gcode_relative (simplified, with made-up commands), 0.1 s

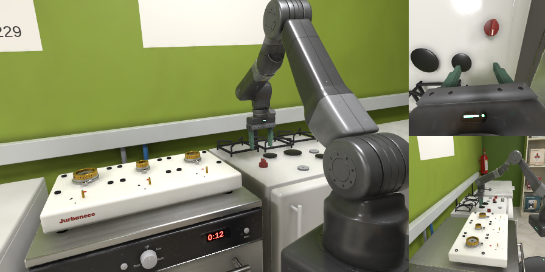R 587 -274 913, 0 1 -100, 26 97 1, 76. Base. Camera -159 528 1215, 80 -56 -23, -58 -81 -7

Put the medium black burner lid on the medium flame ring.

G91 G1 X-2.6 Y-11.5 Z-5.9
